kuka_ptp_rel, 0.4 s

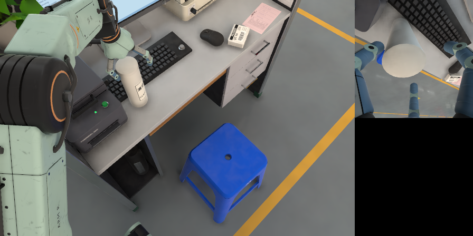R joints -45 36 78 -16 52 44, 449 421 966, 19 3 -98, 97 16 19, 112, tips 0 -64 146, 56 32 146, -56 32 146. Torso joints 258. Camera 220 -108 1645, 27 36 -89, 73 -68 -6

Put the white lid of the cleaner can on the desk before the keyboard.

GRIP(98.7)
SET_thumb({thumb_x 0.0, thumb_y 1.2, thumb_z 0.0})
SET_index({index_x -5.4, index_y -3.3, index_z -0.1})
SET_middle({middle_x 5.4, middle_y -3.3, middle_z -0.1})
